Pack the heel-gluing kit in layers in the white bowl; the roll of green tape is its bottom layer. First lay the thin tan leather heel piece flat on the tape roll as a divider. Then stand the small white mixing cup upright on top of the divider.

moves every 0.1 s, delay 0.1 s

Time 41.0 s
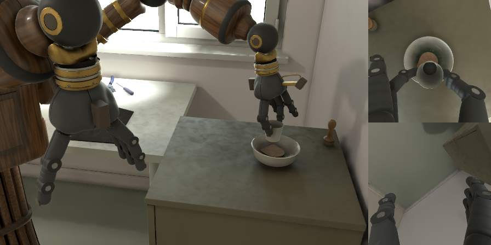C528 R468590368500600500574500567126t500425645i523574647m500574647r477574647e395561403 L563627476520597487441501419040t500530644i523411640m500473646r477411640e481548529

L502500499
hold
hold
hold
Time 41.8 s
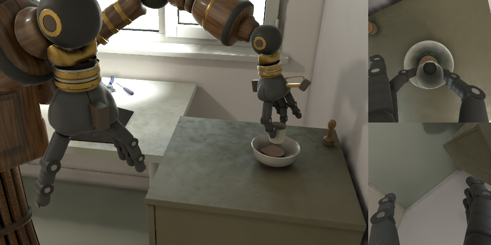C528 R468590368500600500574500567126t500425645i523574647m500574647r477574647e395561402 L564627476520597487441502419040t500530644i523411640m500473646r477411640e482549527

hold
hold
R499499500 L499499500
R501500500 L500503501
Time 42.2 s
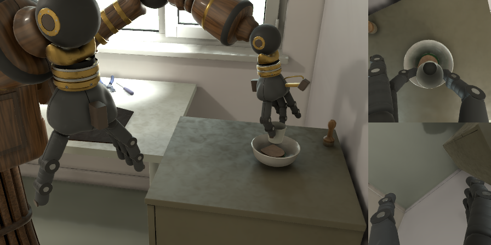C528 R467590368500600500574500567126t500425645i523574647m500574647r477574647e394561402 L563627476520597487441502419040t500530644i523411640m500473646r477411640e482549527

L501509502
L502514502
R499499501 L501516501
L499514501
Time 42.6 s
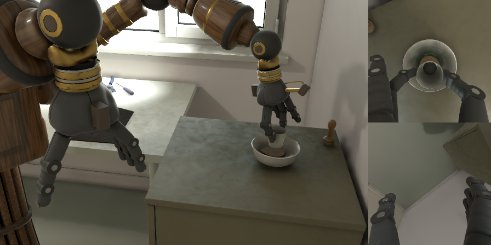C528 R468590368500600500574500567126t500425645i523574647m500574647r477574647e395563402 L564632476520597487441502419040t500530644i523411640m500473646r477411640e482550528

L499510500
L499505500
L500502499
L500500499
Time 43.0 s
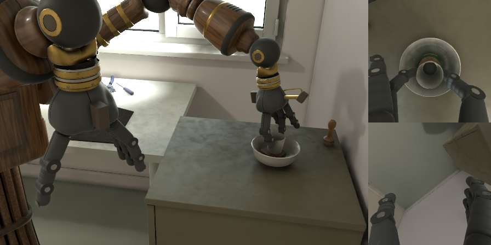C528 R468590368500600500574500567126t500425645i523574647m500574647r477574647e394560403 L564636476520597487441502419040t500530644i523411640m500473646r477411640e484552527

hold
hold
R499499501
L499499501t500497500i500496497m500504500r500496497
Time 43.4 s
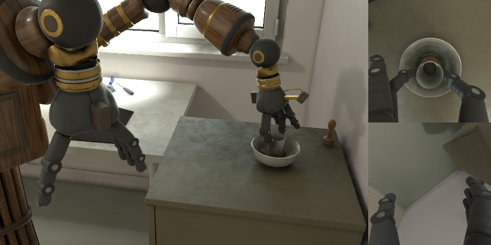C528 R468590368500600500574500567126t500425645i523574647m500574647r477574647e394560403 L564636477520597487441502419040t500530644i523411640m500473646r477411640e483552527

L500500499t500499500i500499499m500501500r500499499
L500501498t500501500i500499500m500499500r500499500
Lt500502500m500498500
Lt500504500m500497500
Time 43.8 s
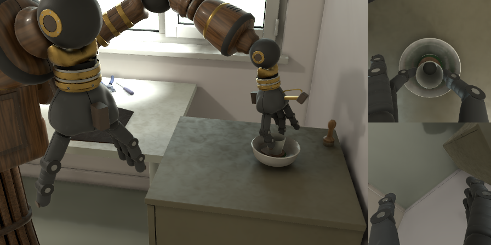C528 R468590368500600500574500567126t500425645i523574647m500574647r477574647e394560402 L564636476520597487441502419042t500531645i523412641m500471646r477412641e484552527

Lt500505500m500496500
L500497501t500510500i500493495m500490500r500493495
L500493501t500509500i500490493m500490500r500490493
L499488501i500491493r500491493
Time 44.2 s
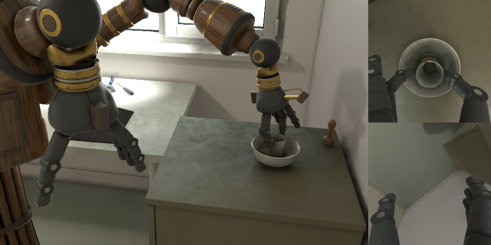C528 R468590368500600500574500567126t500425645i523574647m500574647r477574647e394560402 L564635476520597487441502419055t500537645i523408638m500465646r477408638e484552527

L499482501t500504500i500493495r500493495
L497475501
R499498501 L492468503i500496496r500496496
L488466505i500496497r500496497
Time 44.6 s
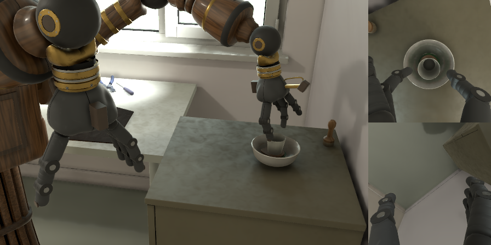C528 R467590368500600500574500567126t500425645i523574647m500574647r477574647e394560403 L563626476520597487441502419065t500542645i523401632m500460646r477401632e482549528

L487469504
L488473504
L491479503
R499499501 L494486502
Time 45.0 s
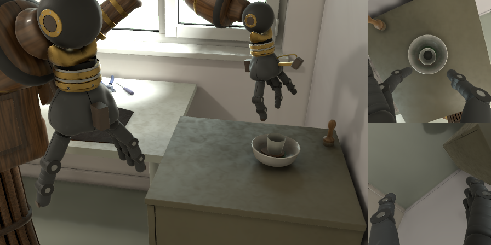C528 R468590368500600500574500567126t500425645i523574647m500574647r477574647e395563402 L558613478521597487441502419065t500542645i523397629m500459646r477397629e477544533

L497494500
hold
R500500499 L500500499
hold
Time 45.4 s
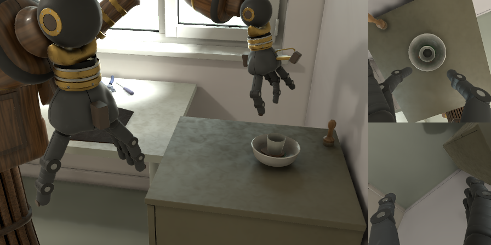C528 R468590368500600500574500567126t500425645i523574647m500574647r477574647e395561402 L557611478520597487441502419065t500542645i523397629m500459646r477397629e475543534

hold
hold
L498499502
hold
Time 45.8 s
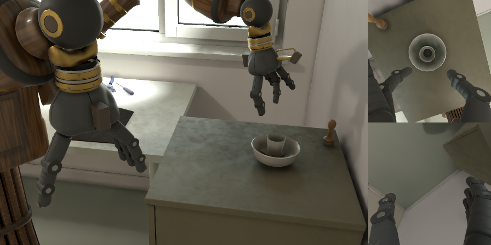C528 R468590368500600500574500567126t500425645i523574647m500574647r477574647e395561402 L557611479520597487441502419065t500542645i523397629m500459646r477397629e475543534

R499499500 L500499499
hold
L500500498
hold
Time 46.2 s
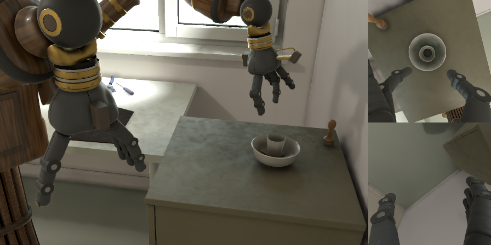C528 R468590368500600500574500567126t500425645i523574647m500574647r477574647e394560403 L557611478520597487441502419065t500542645i523397629m500459646r477397629e475542534

hold
hold
R500500500
R501500500 L500499502
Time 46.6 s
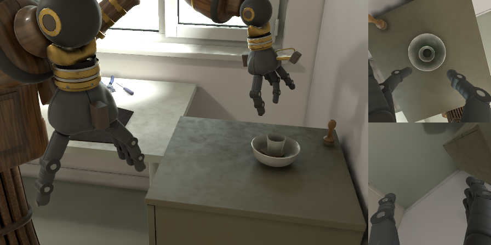C528 R468590368500600500574500567126t500425645i523574647m500574647r477574647e394560403 L557611478520597487441502419065t500542645i523397629m500459646r477397629e475542534

R499499501 L499499501
R498499501
R499498501 L499499501
R501500501 L500500501
